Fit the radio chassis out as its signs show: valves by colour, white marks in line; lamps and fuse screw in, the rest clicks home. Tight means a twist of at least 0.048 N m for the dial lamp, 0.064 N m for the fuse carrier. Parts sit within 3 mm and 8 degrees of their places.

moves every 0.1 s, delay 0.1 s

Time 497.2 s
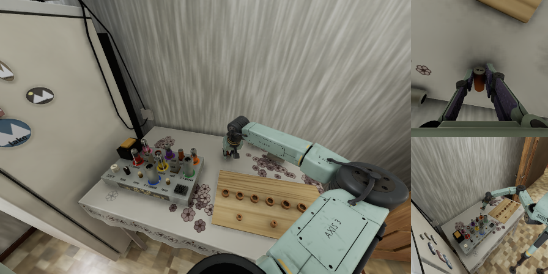C538 R532636384497595531401500489024e583569290 E520538

hold
R500493500
R500487500
R500482500
R500479500
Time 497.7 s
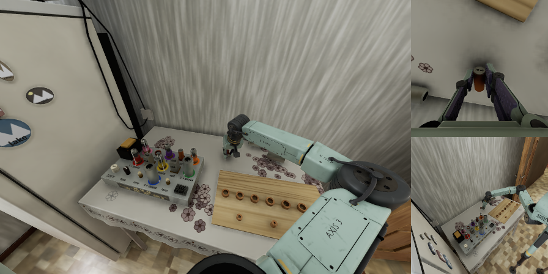C538 R532633384497595531401500489024e583567290 E520538

R500478500
R500478500
R500478500
R500480499499500501500
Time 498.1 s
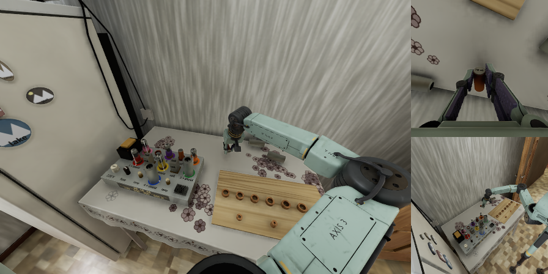C538 R532624384497595531401500489024e583563289 E520538

R499492496498503504500
R498503492496506507500
R496510489494508509500
R495511488492509511500
